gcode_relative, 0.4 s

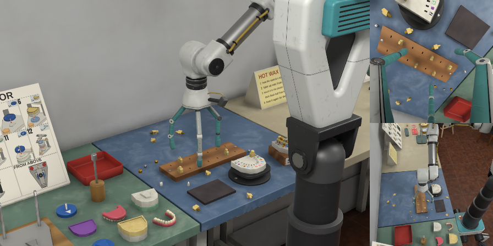R 508 -46 61, 0 0 -100, 1 100 0, 141, tips 0 -78 200, 66 38 200, -66 38 200. Base. Camera -753 878 869, 74 -52 -42, -58 -82 -1

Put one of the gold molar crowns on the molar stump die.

G91 G1 X28.2 Y21.3 Z-4.2 A0.0 B-0.3 C-5.1 S105.3
M100 (thumb) 0.0 15.2 0.1
M100 (index) -13.2 -7.8 -0.1
M100 (middle) 13.2 -7.8 0.0
